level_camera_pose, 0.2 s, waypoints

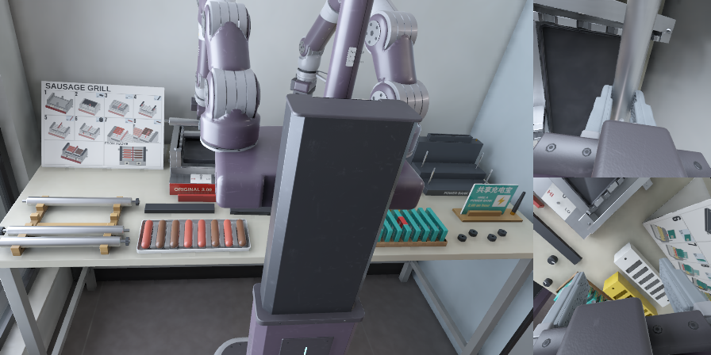R 170 511 1230, 0 100 1, 39 -1 92, 94. L -165 594 1262, -11 89 45, -10 -46 88, 27. Base. Camera 1610, 6 53 84, 99 -10 0
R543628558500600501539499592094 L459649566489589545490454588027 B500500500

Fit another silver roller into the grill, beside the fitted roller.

L467651573492586550489449586000
